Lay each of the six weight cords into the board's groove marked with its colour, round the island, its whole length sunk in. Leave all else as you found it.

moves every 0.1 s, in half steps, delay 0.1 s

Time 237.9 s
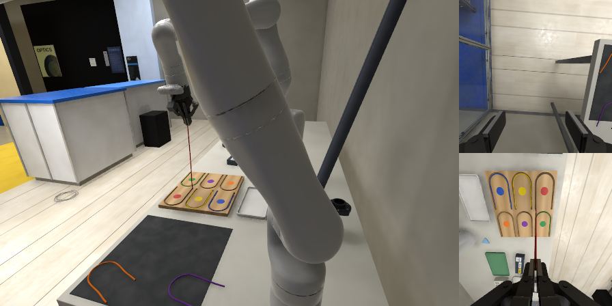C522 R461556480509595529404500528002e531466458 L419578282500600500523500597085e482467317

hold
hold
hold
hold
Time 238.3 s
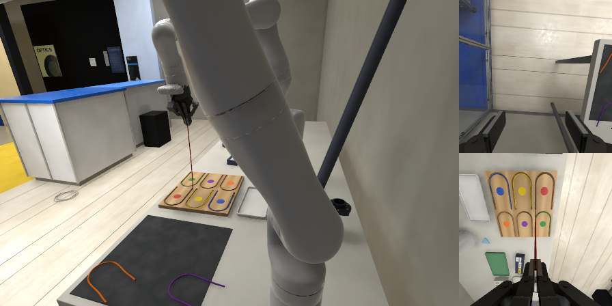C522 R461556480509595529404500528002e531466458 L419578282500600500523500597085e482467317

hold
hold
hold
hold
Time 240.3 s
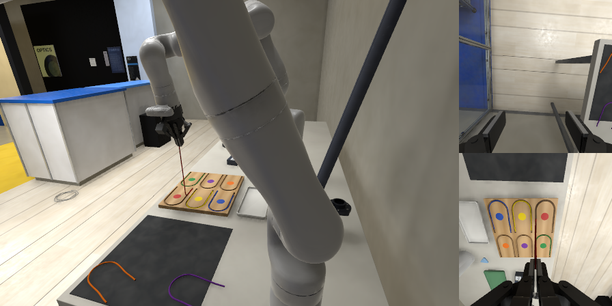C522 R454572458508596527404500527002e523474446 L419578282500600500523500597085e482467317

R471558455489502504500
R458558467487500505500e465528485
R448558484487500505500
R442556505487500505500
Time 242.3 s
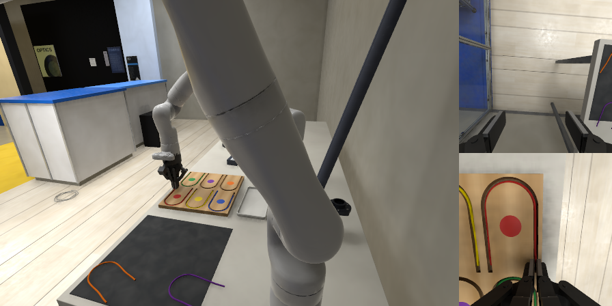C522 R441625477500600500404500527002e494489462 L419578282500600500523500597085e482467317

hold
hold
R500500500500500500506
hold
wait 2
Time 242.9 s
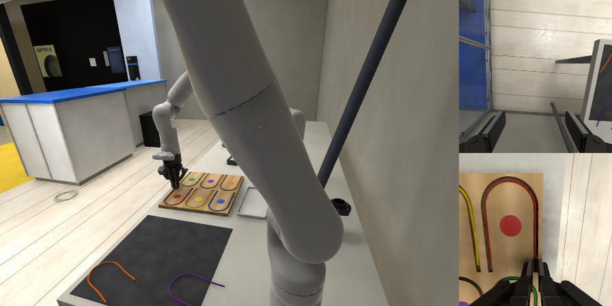C522 R441625477500600500404500527007e494489462 L419578282500600500523500597085e482467317

hold
hold
R500488500500500500509
R500474500500502500500
R503458490499504502500
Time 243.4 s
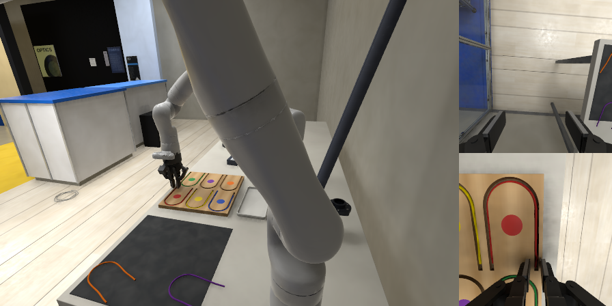C522 R441623477500600500404500527016e494488462 L419578282500600500523500597085e482467317

R511452477500508500500
R519456456500516500500e539478465
R530470439501524498500e542486449
R538486421501530498500e543494434
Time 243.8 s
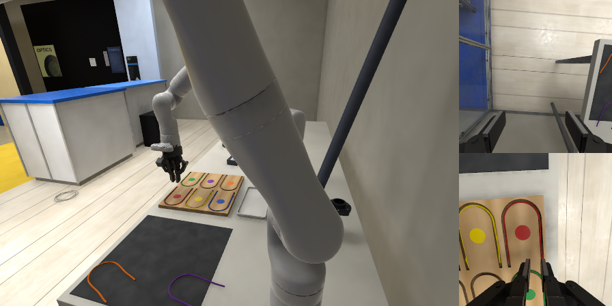C522 R444614470500600500407500536016e501483459 L419578282500600500523500597085e482467317

R541496411500534500500e546498431
R542500409500536500500e546500436
R543500412500534500500
R541500411500534500500
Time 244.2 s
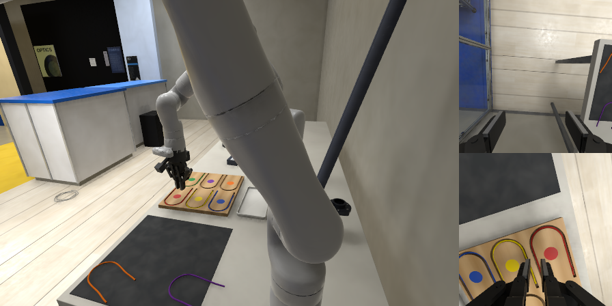C522 R453612451500600500420500559016e511482445 L419578282500600500523500597085e482467317

R540500413500534500500
R541502415501532498500
R540502417501532498500e547514445
R539500414500532500500
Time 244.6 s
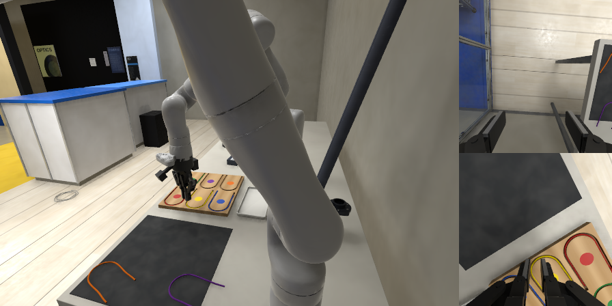C522 R461612432500600500437500578016e521483434 L419578282500600500523500597085e482467317

R539500414500532500500
R539500414500532500500
R538502416500532500500
R537502418500532500500e547524454
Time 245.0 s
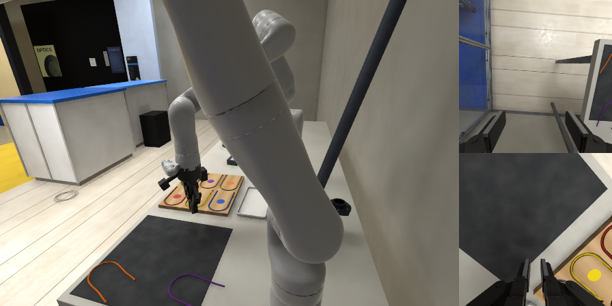C522 R470612413500600500459500591016e532486423 L419578282500600500523500597085e482467317

R537502418500532500500
R539504419500532500500
R538506421500532500500
R537510418500530500500
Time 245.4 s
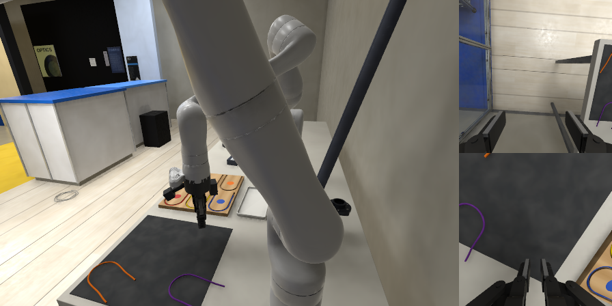C522 R478613395500600500483500599016e542491413 L419578282500600500523500597085e482467317

R538514416500530500500e544544455
R538516416500532500500e555564440
R542516409500536500500e566586432
R543520405500536500500e564596436
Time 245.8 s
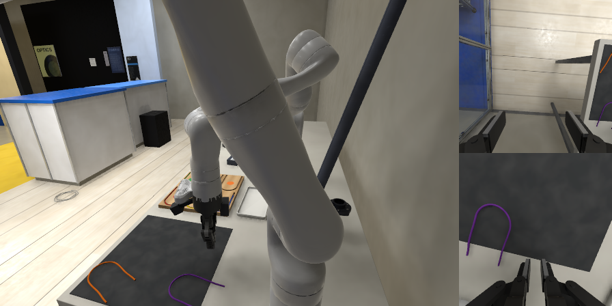C522 R487616376500600500508500600016e552501403 L419578282500600500523500597085e482467317

R540522413500532500500e546578455
R532520429500528500500e524550474
R521514452498520499500e508524488
R514510471498510499500e499506497
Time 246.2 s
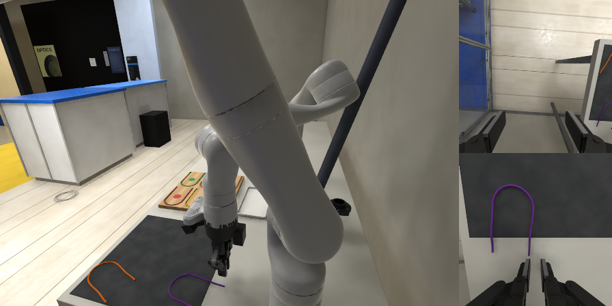C522 R495620358500600501531499595016e563518392 L419578282500600500523500597085e482467317

R504504487
hold
R497500501
hold
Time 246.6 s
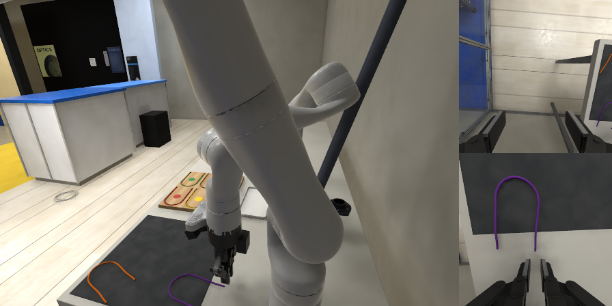C522 R496621356500600500534500594016e563519392 L419578282500600500523500597085e482467317

R497500501
R488506503500502500500
R479514507
R480530508500502500500
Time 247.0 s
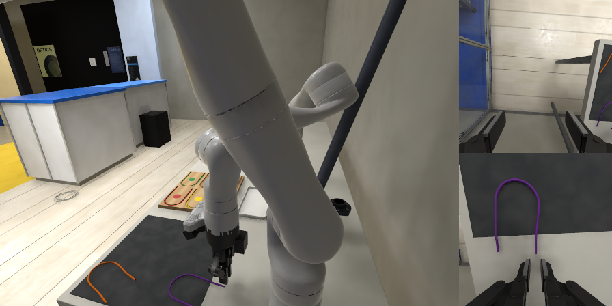C522 R494622356500600500535500594016e562519392 L419578282500600500523500597085e482467317

R488538503
R494532504
R497518501
R501506498
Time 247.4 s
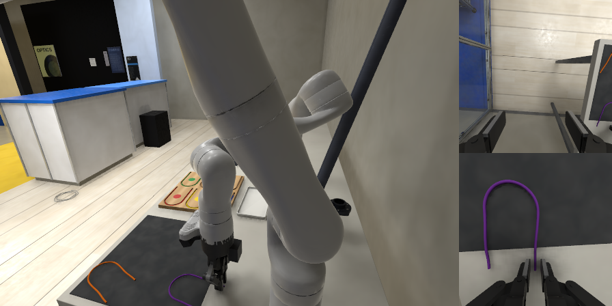C522 R492628357500600500535500594016e559523390 L419578282500600500523500597085e482467317

hold
R502504501500500500492
R502504501500500500492
R502504501500500500492
R503504499500500500490
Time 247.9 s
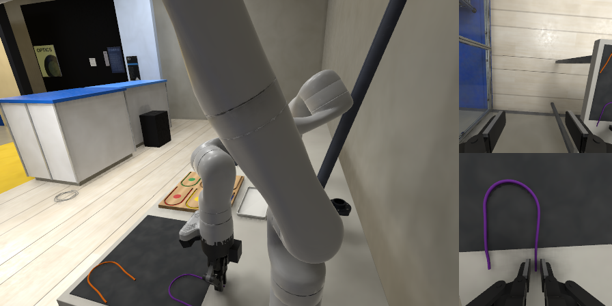C522 R492629357500600500535500594010e559522391 L419578282500600500523500597085e482467317

hold
hold
hold
hold
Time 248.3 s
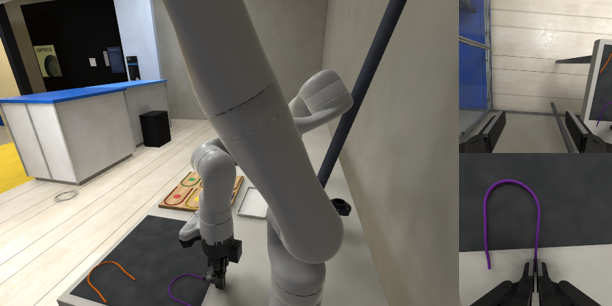C522 R492629357500600500535500594003e559522391 L419578282500600500523500597085e482467317

hold
R502504501
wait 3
R502502501
R502494501
R502480501
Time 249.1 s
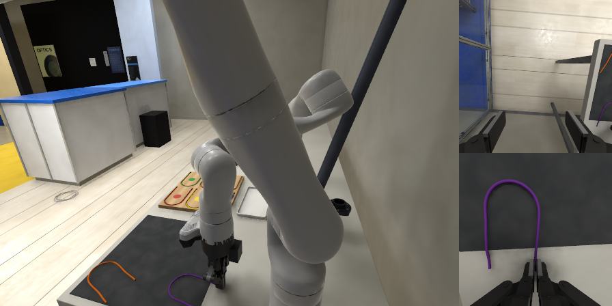C522 R492628357500600500535500594002e559522391 L419578282500600500523500597085e482467317

R500440500e501472512
R498402499500500496500e497454521
R499378497496500489500e475440530
R497372501495500482500e453440537
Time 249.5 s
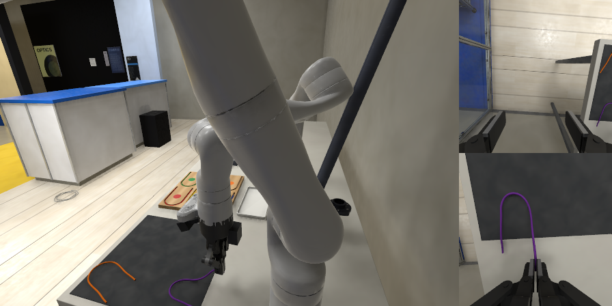C522 R492613357502600499535501594002e559516393 L419578282500600500523500597085e482467317

R496364503493500477500e435442542
R497364501491500473500e424450543
R500366500491500473500e421460544
R503372499492500476500e425470541
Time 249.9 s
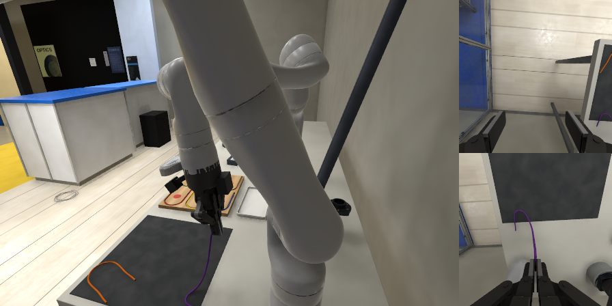C522 R492584357518598493535501594002e548503402 L419578282500600500523500597085e482467317

R504392502495500482500
R503422508496500489500
R502454519498496495500
R499474530499494497500
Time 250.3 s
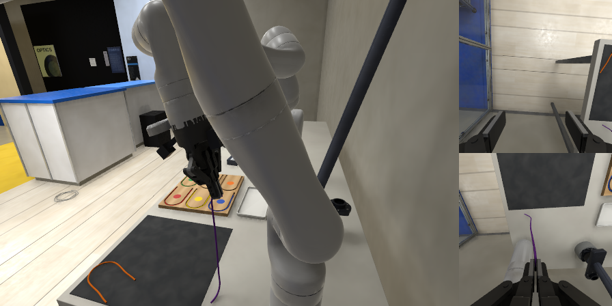C522 R493563358528595489535501594002e536498410 L419578282500600500523500597085e482467317

R494478544501488498500e491474527
R489468559501482498500e487468536
R486460575500474500500e485462544
R484462588500470500500e486460547
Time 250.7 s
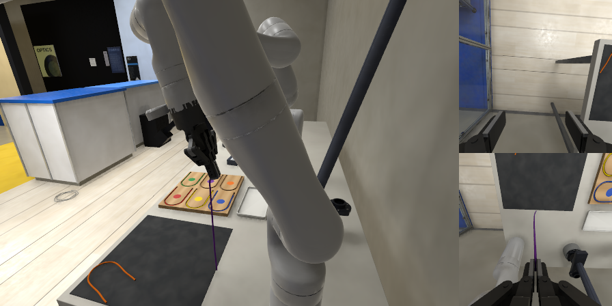C522 R492557369530595492524501597002e534492415 L419578282500600500523500597085e482467317

R481468600503468499500e483454558
R480474606503468499500e479450572
R479482612502468501500e480448583
R476490619502468501500e480450588
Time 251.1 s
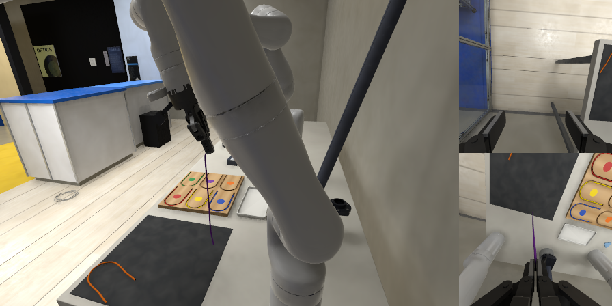C522 R487550391531595499500501600002e531481429 L419578282500600500523500597085e482467317

R474498623500468500500e478458592
R475498626500468500500e478462596
R475498626502466501500e480468597
R475498626502466501500e482474593
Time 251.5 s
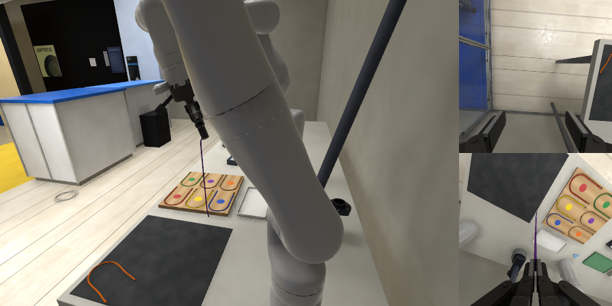C522 R482550419530595507475501597002e527471450 L419578282500600500523500597085e482467317

R474498623502468501500e485480591
R476498619500468500500e493484579
R477500611500468500500e504486557
R477500609502470501500
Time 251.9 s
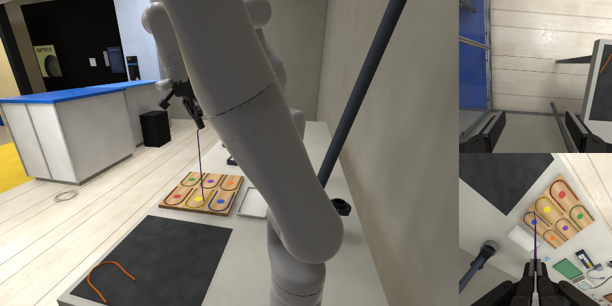C522 R477550446527595514451501587002e524466469 L419578282500600500523500597085e482467317

R477500602502470501500
R478504596502468501500
R483512590502466501500
R486518584502466501500
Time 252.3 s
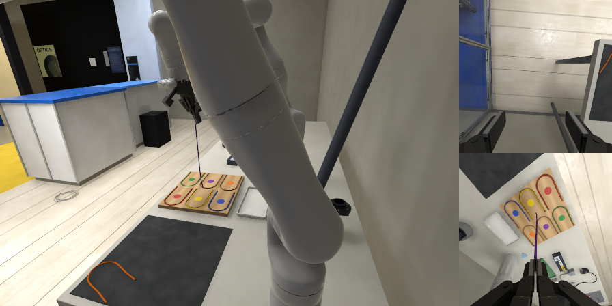C522 R472551468523595521432500573002e526464478 L419578282500600500523500597085e482467317

R489524579500466500500
R494528577500466500500
R497522576502468501500
R502512574502468501500
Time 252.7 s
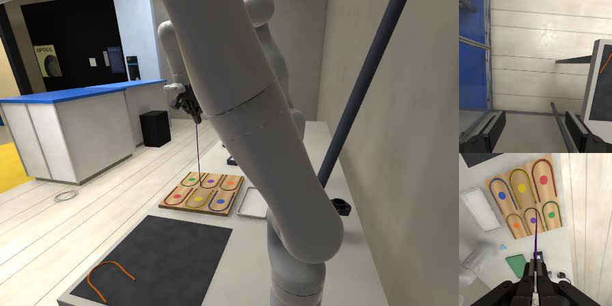C522 R470556486517595526415501553002e530462484 L419578282500600500523500597085e482467317

R506504571499468502500
R507500568499474502500
R508500566502480501500
R510500562502486501500
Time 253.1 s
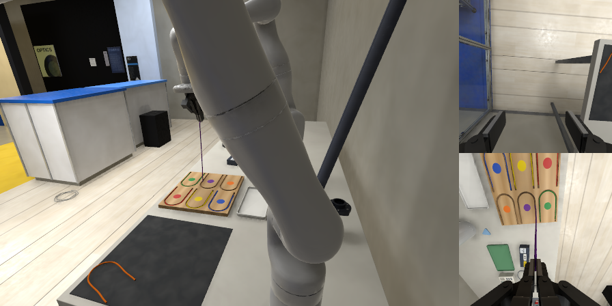C522 R471557501511595529406500533002e537459489 L419578282500600500523500597085e482467317

R512498557500492500500
R514496545500496500500
R513494533
R510494520
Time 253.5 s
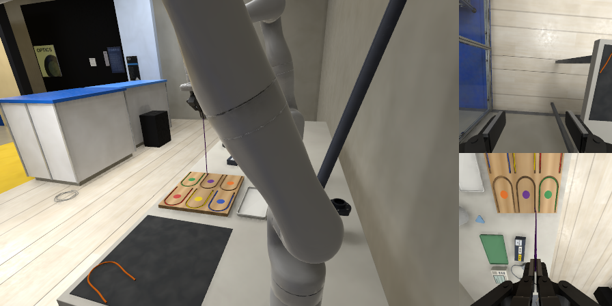C522 R474557513508595530404500527002e542458491 L419578282500600500523500597085e482467317

R508494511
hold
hold
hold
